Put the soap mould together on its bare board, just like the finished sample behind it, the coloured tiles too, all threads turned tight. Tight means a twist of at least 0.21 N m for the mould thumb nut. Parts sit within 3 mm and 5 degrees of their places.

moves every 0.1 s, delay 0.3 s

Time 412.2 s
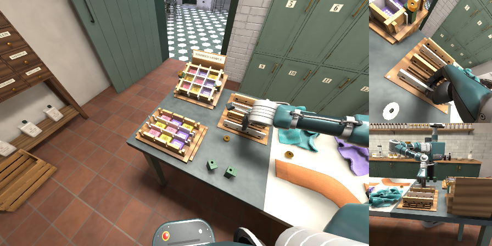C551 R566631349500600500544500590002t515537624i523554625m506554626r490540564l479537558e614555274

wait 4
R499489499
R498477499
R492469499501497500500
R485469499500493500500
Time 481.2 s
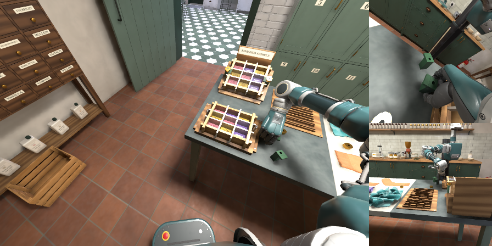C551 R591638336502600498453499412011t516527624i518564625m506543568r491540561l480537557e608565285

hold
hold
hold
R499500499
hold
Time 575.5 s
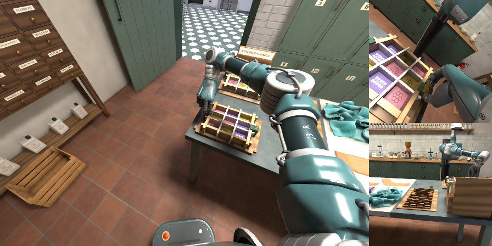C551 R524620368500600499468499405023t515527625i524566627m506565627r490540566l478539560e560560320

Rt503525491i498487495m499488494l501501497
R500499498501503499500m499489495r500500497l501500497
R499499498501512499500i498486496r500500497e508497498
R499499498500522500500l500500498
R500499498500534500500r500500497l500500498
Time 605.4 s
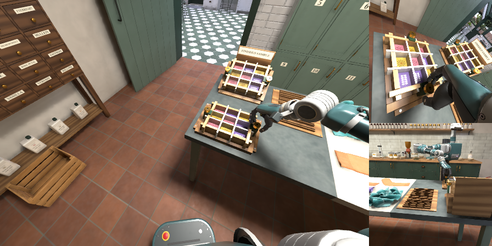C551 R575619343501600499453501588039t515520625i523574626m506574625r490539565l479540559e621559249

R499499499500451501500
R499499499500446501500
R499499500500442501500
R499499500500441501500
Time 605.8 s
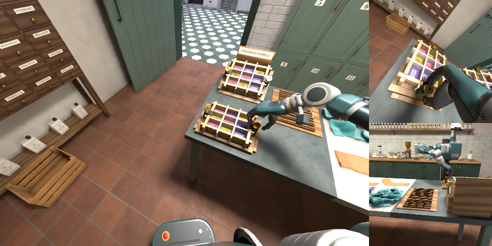C551 R575619343501600500407501536039t515520625i523574626m506574625r490540566l479540559e620559258

R499499499499440501500
R499499499499440500500
R499500499499440500500e473486547
R499500499500441499500
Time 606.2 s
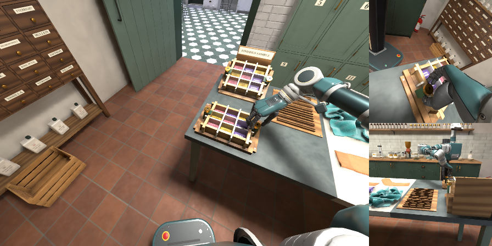C551 R575619343499600500410499456039t515520625i523574626m506574625r490540566l479540559e613561276

R500498499500448499500
R500501498499460499500
R501500499499474499500
R500499499500486499500
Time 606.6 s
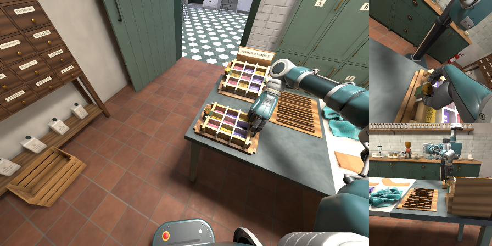C551 R575620343499600501458500409039t515520625i523574626m506574625r490540566l479540559e604559291

R499499499500494499500
Re498491502
hold
hold
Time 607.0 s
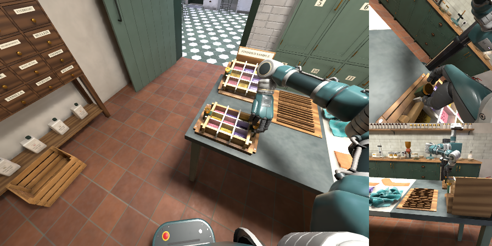C551 R575620343500600500483500402039t515520625i523574626m506574625r490540566l479540559e602559294

Re500496500
hold
hold
Rt500504500i500495500m500497500
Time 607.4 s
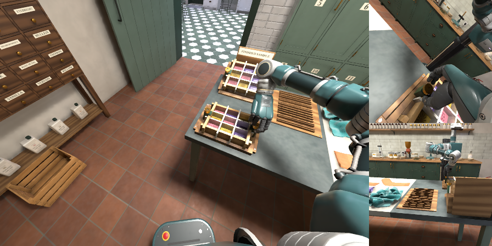C551 R575620343500600500483500401039t515520625i523574626m506574625r490540566l479540559e601558294

Rt500506500i500493500m500495500
Rt500506500i500493500m500495500
Rt500506500i500493500m500495500
Rt500506500i500493500m500495500
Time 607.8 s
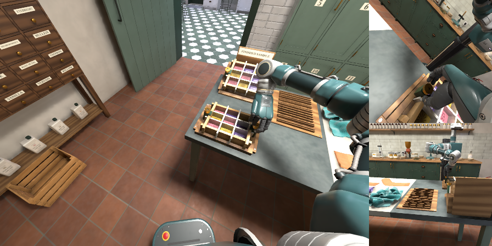C551 R575620343500600500483500401033t515523625i523570626m506571625r490540566l479540559e601557294

Rt500501500i500493500m500495500
Rt500500499i500498499m500495500
Rm500494500
Rt501511498i499493498m500498499r500500499
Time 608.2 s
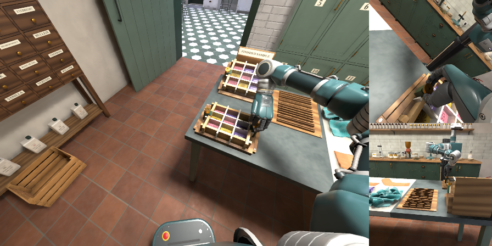C551 R575620343500600500483500401024t515526625i524565627m506565626r490540566l479540559e601557294

Rt502518496i499489497m500496497r500500497l500500498
R500500499500501500500t502522494i498487497m500493496
R500500499500509500500t502515496i498490497m500495497r500500497l501500497
R500499499501520499500r500500497
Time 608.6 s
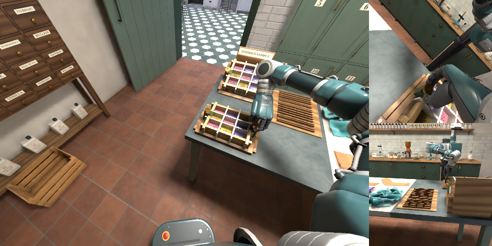C551 R575620343500600500483500401022t514527625i524564626m506564626r490540565l479540559e601557294

R499499499501533499500l501501498
R499499499501542500500t504515496i499489497m499494498r500500497l500500498
R499499499500547500500i499490497l500500498
R499499498500549500500t504516496i498489497r500501497l500500498
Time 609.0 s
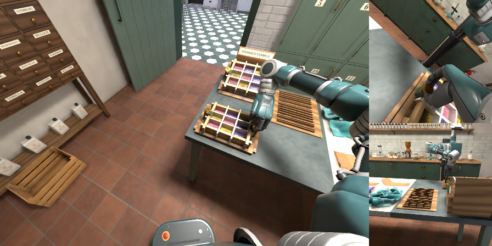C551 R575620343501600500459500409021t513527624i524564626m507564625r490540562l479540556e604558291

R499499498501549499500t504518495i497488496m500493497r500501497l500501498
R499500498501548499500t504520494m500493497l500501498
R499500498501548500500r500501498l500501498
R499500498501548500500
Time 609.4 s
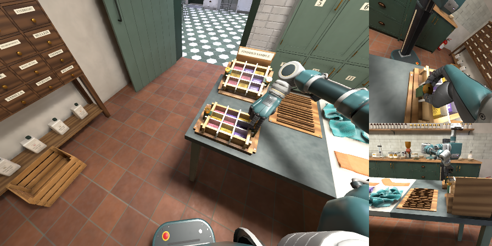C551 R575620344501600500408501462021t514527625i524563626m506564625r490541558l478541553e611560280

R498500497501549500500r500501499l500501499
R498500497500549499500
R498500497500548499500
R498501497501548499500t506520495r499501499
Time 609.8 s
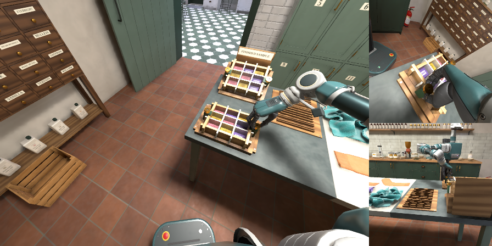C551 R575620344500600500402500520021t513527624i524563626m506563625r490541557l478541551e618560264

R498501497501545499500e505501473
R498501497500542499500
R498501497500541499500
R498501497500541499500
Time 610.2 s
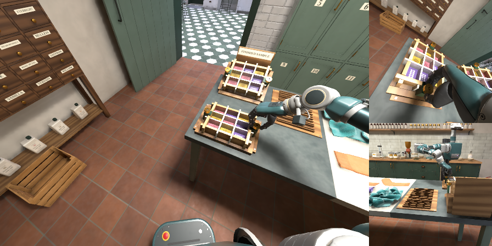C551 R575619344500600500440500580021t513528625i524563626m506564625r490542556l478542551e621558251

R498501497500541499500
R498501498500543498500
R498501498500545498500t506519494i498486496m500492497r500501500
R498500499500547498500
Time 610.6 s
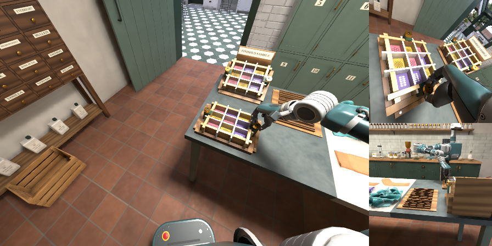C551 R575619344499600500485500599021t514528625i524564626m506564625r490542556l478542551e621558248

R498500499500548498500
R497500499500548498500
R498500499500548498500
R498500499500549498500
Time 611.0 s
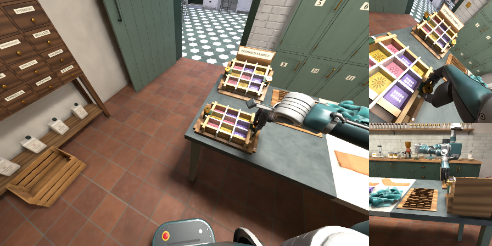C551 R575619344499600500548501588021t515528625i525564626m506564625r490543556l478542551e619560260

R498499499500549498500e480489547
R498499499500548499500e478479544
R498498500500545498500
R498499500499533499500
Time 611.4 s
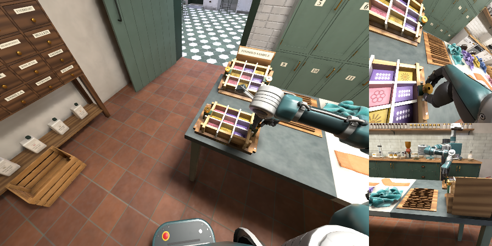C551 R575620343499600501595500531020t515528625i525564626m506563625r490543556l478542551e613562277

R499499500499520499500
hold
hold
Rt504519495m500494498
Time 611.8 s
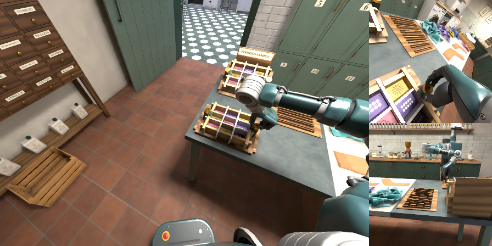C551 R575620343500600500600500492021t515528625i524564626m506563625r490543556l478542551e607559287

R499499500500499500500t502509498i499494498m500497499
R499499500500497500500t500499500i500501500m500501500
R499499500500494500500
R498499499500490500500t500499500i500502500m500502500
R498499499500482500500t500498500i500502500m500502500
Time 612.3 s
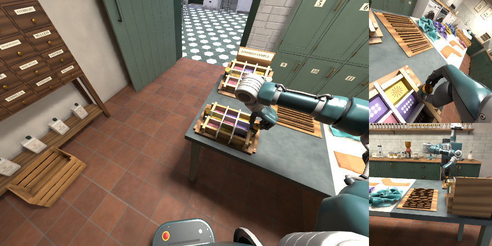C551 R575620343500600500600500492023t515526625i525565626m506564625r490543556l478542551e607559288

R499499499500473500500t500497500i500503500m500503500
R499499499500460501500t500493500i499509499m500509500r500500503l500500502
R499499498500449501500t500495500i499507499m500510500r500500504l501498505
R499499497500443501500i499505499m500507500r500499504l501497505
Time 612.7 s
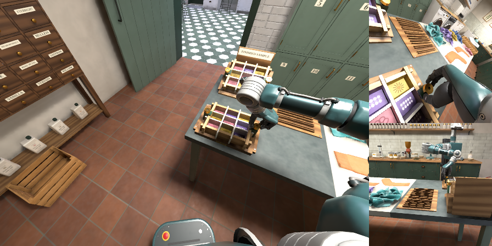C551 R575620343500600500599500515027t515525625i525567626m506567625r490543556l478542551e609559283

R499499498500441501500m500501500r500498506l501498505
R499499499500442501500i500499500m500498500r500499504l500500503
R499499499501443501500r500500502l500500502
R499499499501448501500r500500502l500500502e508503460
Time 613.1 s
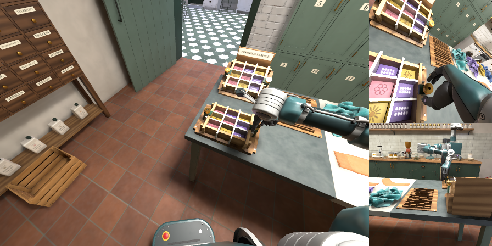C551 R575620344500600499554501584040t515520625i524574625m506575625r490541562l479539557e618559265

R500499499500454502500
R500499499500458502500
R500499499500459502500r500499501
R499499499500459502500
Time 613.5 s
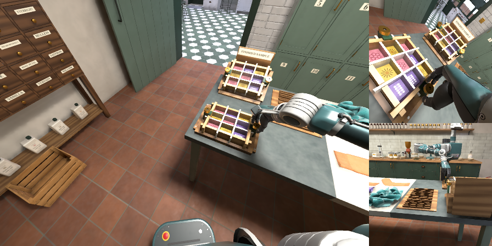C551 R575619343501600499487501599039t515520625i524573625m506574625r490541565l478539559e621559250

R499499500500459501500r500499501
R499499500501457501500
R499499500501455502500
R499499499500451502500
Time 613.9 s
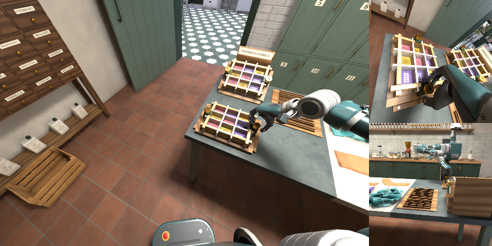C551 R575619343501600499441501581039t515520625i524573625m506574625r490540566l478539560e621559250

R499499499500446501500
R499499500500442501500
R499499500500441501500
R499499499500441500500
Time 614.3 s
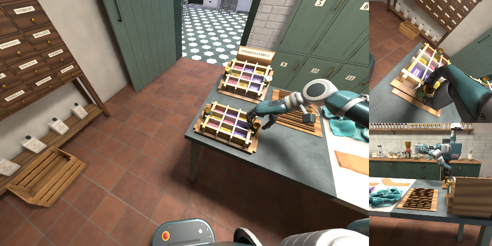C551 R575619344500600500404500527039t515520625i524573625m506574625r490540566l478539560e619560262

R499499499500441500500
R499500499499441499500
R499500499499441499500
R499500499499449499500
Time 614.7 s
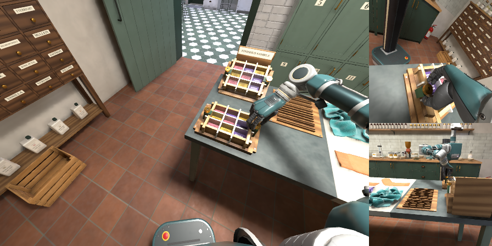C551 R575619344499600501420500440039t515520625i524573625m506574625r490540566l478539560e611562280

R500499499499461499500
R500499499500476499500
R500499499500487499500
R499500498500494499500
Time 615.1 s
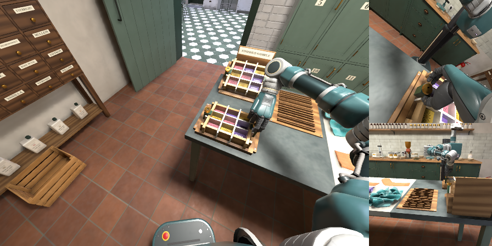C551 R575619343499600500468500405039t515520625i524573625m506574625r490540566l478539560e603563292

R499500499
Re498478505
hold
hold
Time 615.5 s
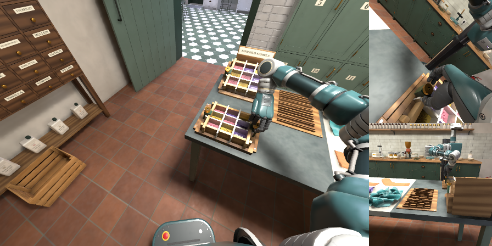C551 R575619343500600500480500402039t515520625i524573625m506574625r490540566l478539560e602564293

hold
hold
Rt500502499
Rt500506499i500495500m500495500
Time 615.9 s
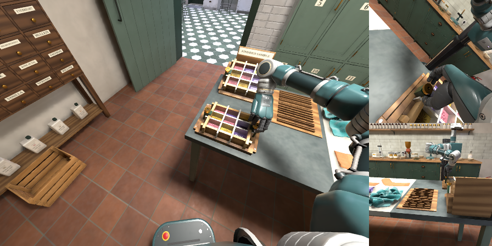C551 R575620344500600500480500402039t515520625i524573625m506574625r490540566l478539560e602558294

Rt500506500
Ri500495500
Rt500503500i500495500m500495500
Rt500504500i500495500
Rt500505500i500495500m500495500
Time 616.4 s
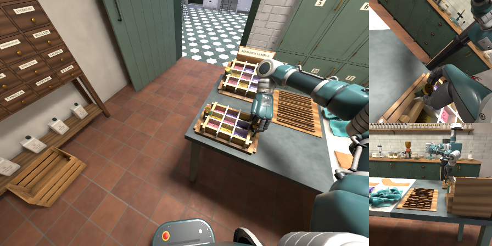C551 R575620344500600500480500402029t515525624i524569625m506570625r490540566l478539560e602558294

Rt501500500i500500499m500495500
Rt500502500i500498500m500499500
Rt501509498i499495499m500498499r500500499l501500499
Rt501516495i499492498m500495497r500500497l501500497
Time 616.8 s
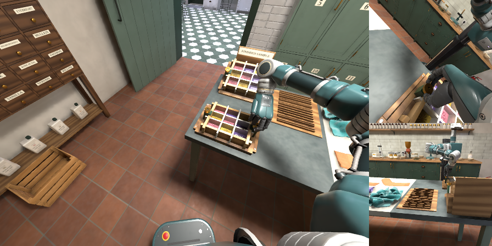C551 R575620344500600500480500402024t515526625i524566625m506565626r490540566l478539560e602558294

Rt502516495i499492497m500494497
Rt502516495i499491497m500493497r500500497
R499499498500506500500t502516496r500500497l501500498
R499499498500516500500i498490498m500492498l501501498
R499499498500528500500t502517496r500500497l500500498
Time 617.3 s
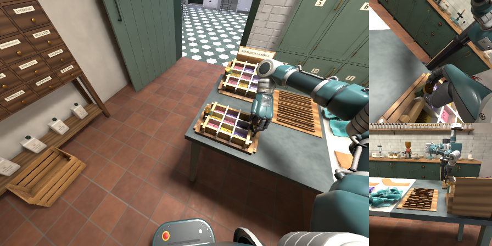C551 R575620344500600500480500402022t515528624i524565625m506565625r490540563l479540557e602558294

R499499498501539499500t502518495r500500497l500500498
R499500498501545499500l500500498
R499500498500548500500t503519494m499493497r500501497l500501498
R499501498500548500500l500501498
